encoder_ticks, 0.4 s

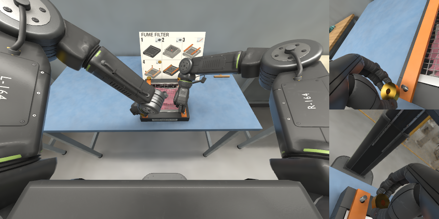R joints 100 21 -123 80 141 -80 -123, 456 -90 90, 0 0 -100, -96 29 0, 21, tips 13 22 104, 20 54 105, 6 57 105, -8 36 47, -18 35 43. L joints 118 9 -136 122 81 -76 161, 425 110 90, 0 0 -100, -58 -81 0, 21, tips 12 -22 104, 20 -56 105, 5 -54 105, -9 -36 47, -18 -35 43. Torso joints 743. Base. Head 0 55. Camera 127 0 553, 57 0 -82, 0 -100 0
3191,2285,645,2954,3653,1133,652,21,13,22,104,20,54,105,6,57,105,-8,36,47,-18,35,43,3395,2153,499,3430,2966,1179,3875,21,12,-22,104,20,-56,105,5,-54,105,-9,-36,47,-18,-35,43,743,0,0,2048,2049,2674

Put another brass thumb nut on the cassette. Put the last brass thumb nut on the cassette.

3192,2309,640,2982,3642,1143,652,5,15,41,99,19,48,103,5,46,101,-8,36,47,-18,34,44,3384,2148,497,3402,2965,1183,3856,6,14,-35,100,19,-48,103,5,-50,104,-9,-36,47,-18,-35,43,744,0,0,2048,2048,2674
